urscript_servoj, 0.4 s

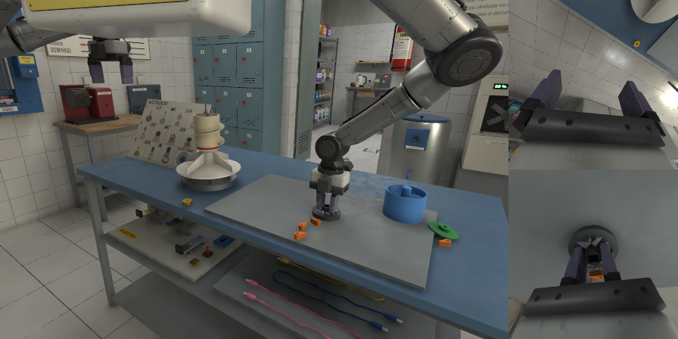R joints 48 52 -107 100 46 -50 86, 331 -299 42, 0 0 -100, -29 -96 0, 26. L joints 1 64 -4 144 72 -109 52, 289 344 375, 0 0 -100, 0 -100 0, 94. Torso joints 509. Base. Camera -438 -314 404, 90 27 -33, 29 -96 1
servoj([0.8385, 0.9057, -1.8674, 1.7417, 0.8078, -0.8769, 1.4973]) # right
rq_move(185) # right
servoj([0.0140, 1.1206, -0.0694, 2.5093, 1.2540, -1.8992, 0.9050]) # left
rq_move(0) # left
set_torso([0.509])
set_base([0.000, 0.000, 0.0000])

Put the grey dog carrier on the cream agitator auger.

servoj([0.9111, 0.9164, -1.8611, 1.8572, 0.8377, -0.9787, 1.5365]) # right
rq_move(201) # right
servoj([0.0191, 1.1216, -0.0683, 2.5089, 1.2589, -1.9019, 0.9058]) # left
set_torso([0.508])
